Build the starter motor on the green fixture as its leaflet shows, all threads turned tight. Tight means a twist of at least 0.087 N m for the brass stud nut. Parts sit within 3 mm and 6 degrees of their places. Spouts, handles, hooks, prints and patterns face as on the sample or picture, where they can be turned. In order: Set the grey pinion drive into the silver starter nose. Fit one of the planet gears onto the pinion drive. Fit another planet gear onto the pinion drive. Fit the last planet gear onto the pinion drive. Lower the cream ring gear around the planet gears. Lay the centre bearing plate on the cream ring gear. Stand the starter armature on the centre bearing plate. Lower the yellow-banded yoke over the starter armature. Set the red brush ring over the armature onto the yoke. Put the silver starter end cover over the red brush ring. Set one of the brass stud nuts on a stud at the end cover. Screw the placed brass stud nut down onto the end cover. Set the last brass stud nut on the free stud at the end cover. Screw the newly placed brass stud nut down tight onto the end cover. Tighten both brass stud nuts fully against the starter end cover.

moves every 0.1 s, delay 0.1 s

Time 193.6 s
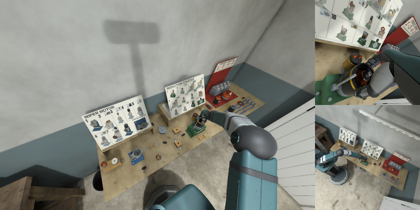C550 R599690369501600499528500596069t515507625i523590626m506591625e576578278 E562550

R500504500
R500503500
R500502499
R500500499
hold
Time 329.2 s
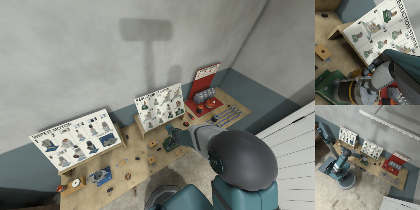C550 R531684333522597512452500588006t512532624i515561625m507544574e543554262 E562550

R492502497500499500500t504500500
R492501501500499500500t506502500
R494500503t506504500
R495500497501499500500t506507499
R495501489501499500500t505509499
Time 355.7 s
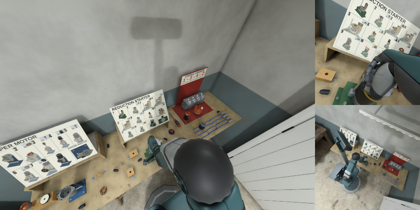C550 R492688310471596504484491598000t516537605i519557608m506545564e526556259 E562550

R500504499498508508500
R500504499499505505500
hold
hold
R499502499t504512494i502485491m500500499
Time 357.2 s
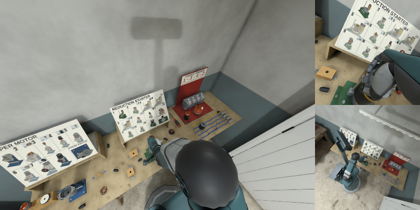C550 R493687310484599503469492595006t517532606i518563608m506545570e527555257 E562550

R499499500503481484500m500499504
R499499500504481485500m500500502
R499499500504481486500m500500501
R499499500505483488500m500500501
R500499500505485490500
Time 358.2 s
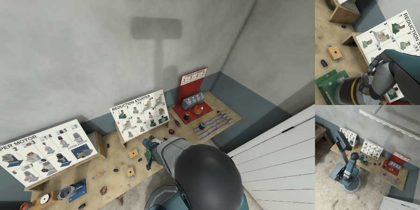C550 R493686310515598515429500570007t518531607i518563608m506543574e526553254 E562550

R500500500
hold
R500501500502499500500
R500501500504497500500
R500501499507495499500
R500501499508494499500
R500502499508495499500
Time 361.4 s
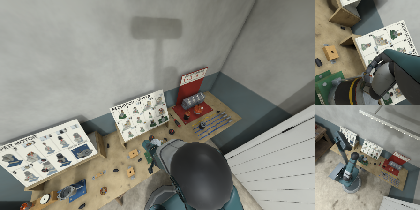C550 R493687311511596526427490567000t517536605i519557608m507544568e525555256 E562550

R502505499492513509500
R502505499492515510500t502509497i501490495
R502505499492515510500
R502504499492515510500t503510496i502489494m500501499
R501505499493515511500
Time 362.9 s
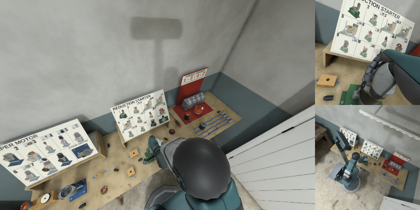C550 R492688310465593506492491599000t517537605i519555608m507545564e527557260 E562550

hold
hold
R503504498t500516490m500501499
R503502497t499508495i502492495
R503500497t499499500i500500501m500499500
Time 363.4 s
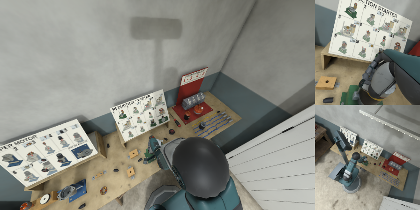C550 R492688310464593506493491599000t522539605i519554608m507545563e527558260 E562550

R504498497t497493502i499503500m500499501
Rt497491502i499505500
R502499497500499499500t496490501i499509499m500500503
R500499499500496496500t496492501m500500506
R498499500501492492500t497498501i499504500m500499507
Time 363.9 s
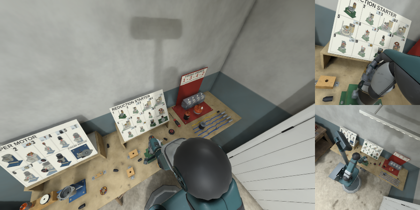C550 R492688309465594505492491599007t521531606i519561608m507544565e526557259 E562550

R498497500502487488500t498501500i499500500m500500506
R499497500503483484500m500500505
R499498500503480482500i500499500
R500499501503479482500
R499499501504478482500
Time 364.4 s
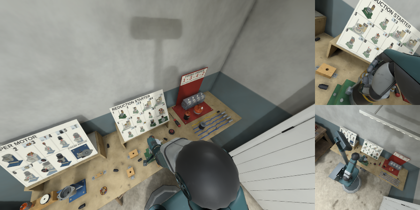C550 R493687310489599503463493593008t518531606i518563608m507544574e527554256 E562550

R499499500505478483500
R499499499505480485500
R499499500505484489500
R500500500504488492500
R500500500503492495500
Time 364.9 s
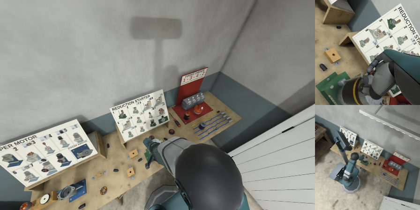C550 R493686310512598512433499574007t518531606i518563608m507544574e526553255 E562550

R500500499
hold
hold
hold
R500500500502498500500
R500501500504496499500
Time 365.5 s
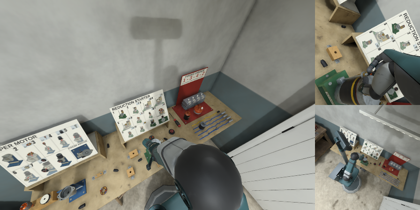C550 R493686310514598515429500571007t518531606i518563608m507544574e526553254 E562550

R500501499507495499500
R500501499508494499500
R500502499508495499500
R500502500506496500500
R500501500
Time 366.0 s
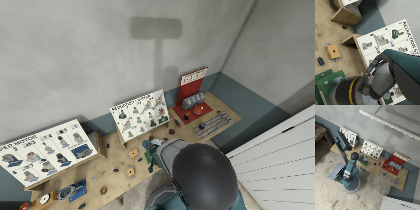C550 R493687310514595528423493563007t518531606i518563608m507544574e525555256 E562550

hold
R500500500500500500500
R500500500
Rt500504500i501495500
hold
Rt500504500i501495500
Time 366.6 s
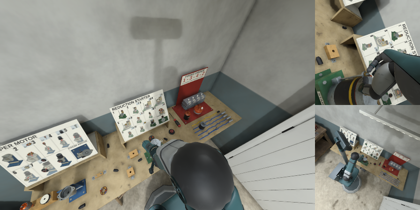C550 R493687311514594530422492563005t518533606i518560608m507544574e525555256 E562550

hold
Rt500502500i499500500
hold
Rt500498499i500498499
Rt500500498i501495498m500500499
Rm500500497
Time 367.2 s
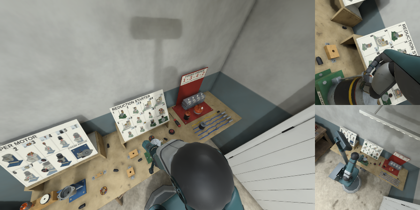C550 R493687311514594530422492563001t518535606i518558608m507544574e525555256 E562550

hold
Rt500502500i501495498m500500497
Rm500500497
Rt500503499i501494497m500500497
R501501499t500504498
R501503499t500505498i501493497
R501505499i501492496
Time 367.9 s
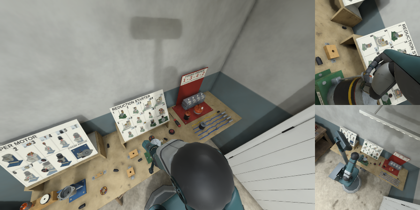C550 R493687311514594530423491563000t518536605i519557608m507544568e525555256 E562550

R501505499499502501500t501506497
R501505499497504503500i502491496
R501505499494507505500t501507497
R501505499493510506500
R502505499492513508500t502509496i501490495m500500499
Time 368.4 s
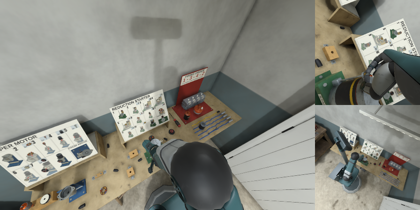C550 R493688311511596524428491569000t517536605i519557608m507544568e525555256 E562550

R502505499492514509500
R502505499492515510500t503510496i502489495m500500499
R502504499492515510500
R502504499493515511500t504511495i502488495m500500499
R501505498494515511500
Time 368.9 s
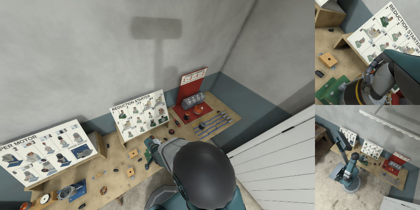C550 R493688310498600510449491586000t515536605i519556607m507544567e526555257 E562550

R501505498494515512500t505512494i502488494m500500499
R502505498494515512500
R502505498495515512500t505513493i503487493m500501499
R501505498496515512500
R501505498497513512500t505514492i503486492m500501498
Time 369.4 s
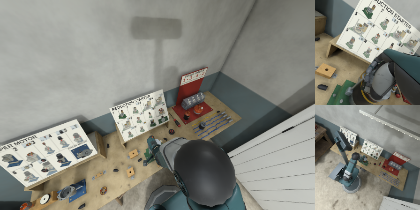C550 R492688310478598504476491597000t516536605i518557608m507544565e526556258 E562550

R501505498498512511500
R501505498498509509500t505515492i503485491
R501504498498506506500
R500504498499503503500
Rt505515491i503484490m500500499
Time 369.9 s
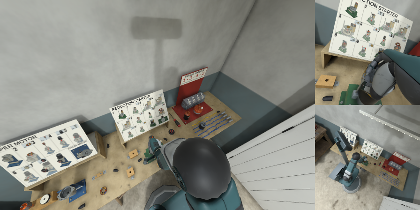C550 R492688310464593506493491599000t516536605i519557608m507545564e526557259 E562550

hold
hold
R500502499t503508496i502491496
R500500498t501500500i501500500m500500501
R499499498t500498500i500502500
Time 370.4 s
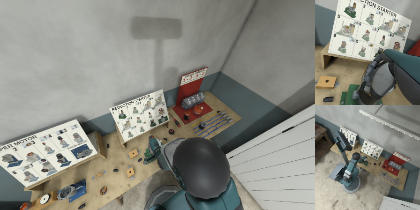C550 R492688310463593506493491599000t516536605i519557608m507545563e526557259 E562550

Rt499495502i499504500
R501500500500498498500t499496501
R501499501501496495500t500498500
R500498501501492492500t501499500i500502500m500499504
R500497500502489489500m500500506
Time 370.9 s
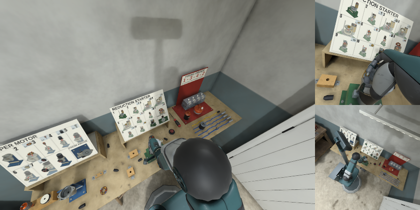C550 R492688309467594505489491599006t516533606i518561608m507545564e526556258 E562550

R500497500502485486500i499501500m499500506
R499498500502483484500m499500506
R499499500503482484500m500499504
R499499500504481484500m500500502
R499499500504481485500m500500502
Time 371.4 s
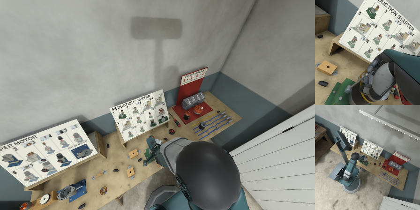C550 R493687310492600503459494591006t517532606i518563608m506544573e527554256 E562550

R499499500504481486500
R499499500505483488500
R499500500505485490500
R500500500504489493500
R500500499503492495500
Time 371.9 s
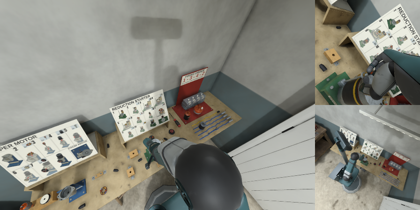C550 R493687310512598513433499574006t517532606i518563608m506544574e526553255 E562550

R500500499
hold
hold
R500500500502498500500
R500500500504497499500
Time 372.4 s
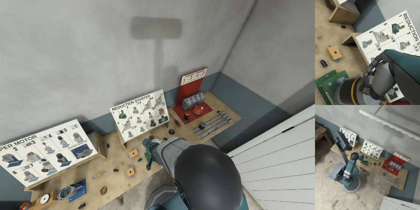C550 R493687310514598516429499570006t517532606i518563608m506544574e526553254 E562550

R500501499506495499500
R500501499508494499500
R500502500508495499500
R500502500506496500500
R500502500503498500500
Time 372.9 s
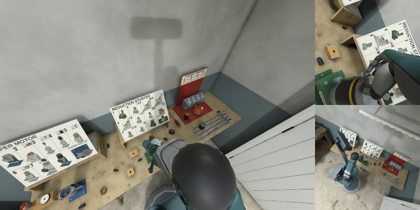C550 R493687311514595529423492563006t517532606i518563608m506544574e525555256 E562550

hold
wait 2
Rt501504501i501494500
hold
Ri501494499
R501500499t500501500i500500499
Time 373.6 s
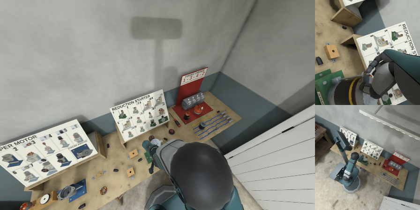C550 R493687311514594530423491563002t518535607i518560609m506544574e525555256 E562550

Rt500501498i500496497m500500499
Rt500501498i500495498m500500497
Ri501495498
Rm500500497
Rt501501499i501496498m500500498
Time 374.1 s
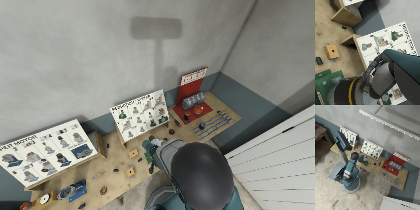C550 R493687311514594530423491563000t518536605i519557608m506544571e525555256 E562550

Rt501503499i501495498m500500497
Ri501494498
R501502499t500504499i501494497
R501504499t500504498i501493496
R501505499499501501500t500505498
R501505499498503502500i502492497
R501505499496505503500t501506497i501492496
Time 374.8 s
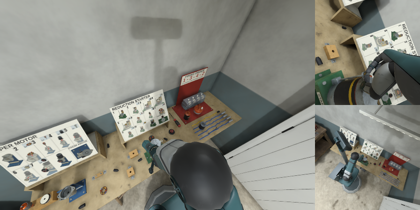C550 R493688311513595529423491564000t517536605i518557607m506544568e524555256 E562550

R501505499494508505500t501507497i501491496
R502504499492512507500
R502504499492514509500t503508497i502490495m500500499
R502504499492515510500
R502504499492515510500t503509496i502489495m500500499
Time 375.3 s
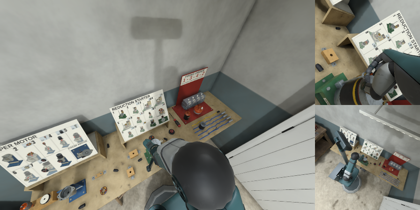C550 R493688310505598516437490577000t516536605i518557607m506544568e525555256 E562550

R502504499492515510500
R502504499493515511500t503511495i502488494m500500499
R502504498494515512500
R502504498495515512500t505512494m500500498
R502504498495515512500i502487493
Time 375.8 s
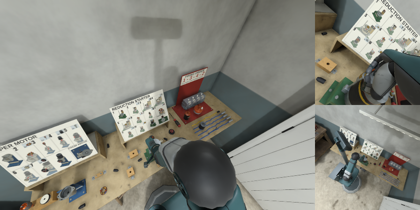C550 R492688310488599505462491592000t515536605i519557607m506544566e526555257 E562550

R501504498496515513500
R501504498496514512500t505513493i501486492m500501499
R500504498497512511500
R500503498498510510500t505513493i499485491
R501503499499508508500
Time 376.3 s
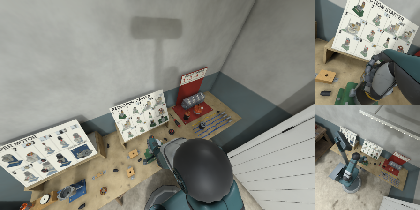C550 R492688310469595504487491599000t516537604i521557607m506545564e526557259 E562550

R501504499t506514493i502484490m500500499
R501504499499502502500
hold
hold
R500501499500500500500t504511495i503487493
